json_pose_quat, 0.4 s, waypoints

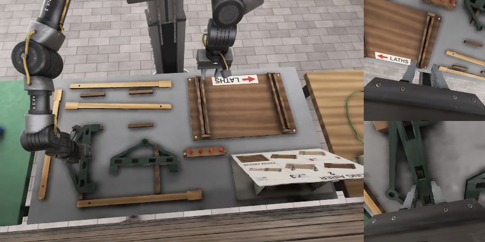R 563 -506 25, 0 0 -100, 15 99 0, 34. L 438 64 278, 0 0 -100, -16 -99 0, 38. Base. Camera 828 -149 920, -35 10 -93, 23 97 2
{"right": {"position": [0.563, -0.506, 0.025], "rotation": [0.001, 0.078, 0.997, 0.002], "gripper": 0.034}, "left": {"position": [0.438, 0.064, 0.278], "rotation": [0.000, -0.997, 0.080, 0.002], "gripper": 0.038}, "base": [0.000, 0.000, 0.000]}

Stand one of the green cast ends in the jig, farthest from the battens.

{"right": {"position": [0.565, -0.475, 0.062], "rotation": [0.001, 0.024, 0.999, -0.024], "gripper": 0.000}, "left": {"position": [0.437, 0.064, 0.278]}}
